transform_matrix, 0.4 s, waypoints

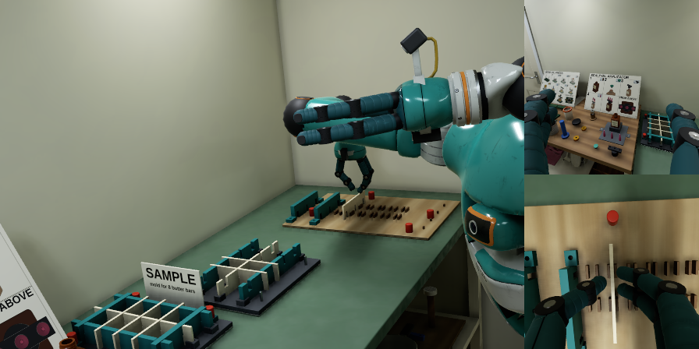R 50 -739 875, -16 -13 -98, -66 76 0, 11, tips 0 -15 145, 12 14 146, -12 14 147. L 512 169 1260, 86 -50 -7, -51 -86 -8, 126, tips 0 75 145, 12 -74 147, -12 -74 147. Base. Camera 789 851 1394, -27 -93 -25, -94 31 -11
right matrix: -0.739 -0.655 -0.158 0.050 -0.642 0.755 -0.131 -0.739 0.205 0.005 -0.979 0.875; gripper: 0.011; thumb: 0.000 -0.015 0.145; index: 0.012 0.014 0.146; middle: -0.012 0.014 0.147
left matrix: 0.017 -0.507 0.862 0.512 -0.106 -0.858 -0.503 0.169 0.994 -0.083 -0.068 1.260; gripper: 0.126; thumb: 0.000 0.075 0.145; index: 0.012 -0.074 0.147; middle: -0.012 -0.074 0.147
base: 0.000 0.000 0.000

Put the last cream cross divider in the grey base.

right matrix: -0.737 -0.657 -0.159 0.049 -0.643 0.754 -0.134 -0.740 0.208 0.003 -0.978 0.849
left matrix: 0.017 -0.507 0.862 0.512 -0.106 -0.858 -0.502 0.169 0.994 -0.083 -0.068 1.260
